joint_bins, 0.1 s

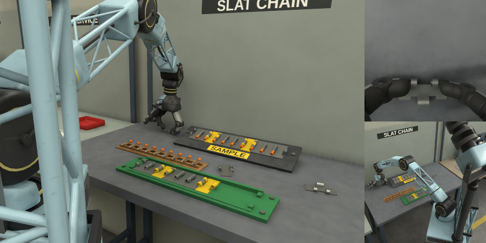R joints 30 59 7 62 -2 57 -62, 851 -381 12, 7 5 -100, 81 58 8, 42, tips 0 -34 157, 30 125 157, 0 32 160, -30 124 157. Torso joints 504. Camera -375 -205 394, 95 -19 -26, -19 -98 2

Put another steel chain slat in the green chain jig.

128 128 128 128 128 128 128 71 128 128 128 128 128 128 128 128 128 128 128 128 128
